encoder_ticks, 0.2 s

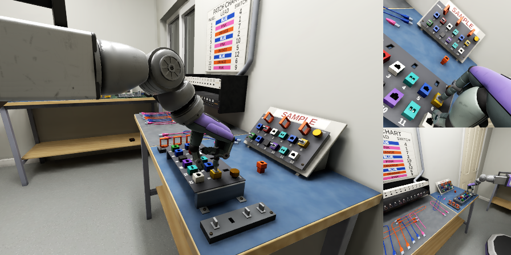R joints -25 87 70 -12 -51 20, 658 263 84, 1 0 -100, 99 16 1, 4, tips 21 29 123, 21 67 123, 5 29 74, -8 27 70, -18 29 63. Torso joints 692. Base. Camera 530 -89 285, 22 93 -29, 97 -23 2
1769,3038,70,1914,1466,2273,4,21,29,123,21,67,123,5,29,74,-8,27,70,-18,29,63,692,0,0,2048

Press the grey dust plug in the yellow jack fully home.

1768,3038,72,1915,1461,2272,4,21,29,123,21,68,123,5,29,75,-8,26,69,-17,29,64,691,0,0,2048
